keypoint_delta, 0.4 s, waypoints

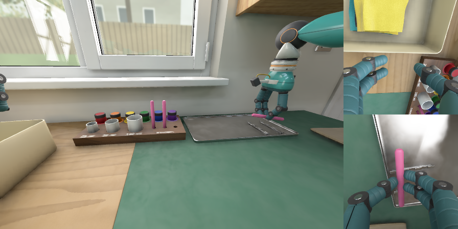R 342 154 383, 3 100 3, -3 -3 100, 7, tips 0 -13 146, 12 12 146, -12 11 147. L -329 70 183, -3 98 17, -20 -18 96, 42, tips 0 30 145, 12 -29 147, -12 -29 147. Base. Head -12 22. Camera 233, 0 37 93, 100 0 0

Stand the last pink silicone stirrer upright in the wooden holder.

R487489494456498515462498501t500507497i500495498m500495498 L500501500501500495499499504t500501500i500499500m500499500 B500500500 E502505
